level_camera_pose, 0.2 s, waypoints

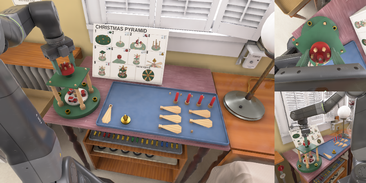R -301 429 573, 1 100 1, 63 -1 77, 58. Base. Camera 643, 1 70 71, 100 -1 0
R425607393501600501563499577058 B500500500

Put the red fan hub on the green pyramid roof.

R425608393501600501564499577068
